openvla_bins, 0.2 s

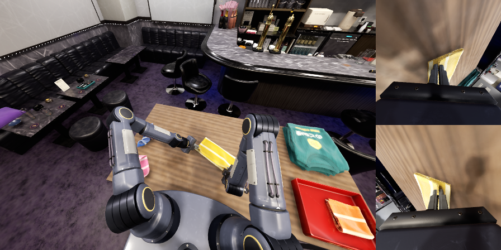R 256 284 795, 19 -1 98, -50 86 10, 3. L 66 159 900, 65 30 70, 51 -85 -10, 3. Base. Camera 823, 0 -64 -76

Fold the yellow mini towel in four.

127 131 129 129 129 128 1 127 131 129 128 130 126 11 128 128 128
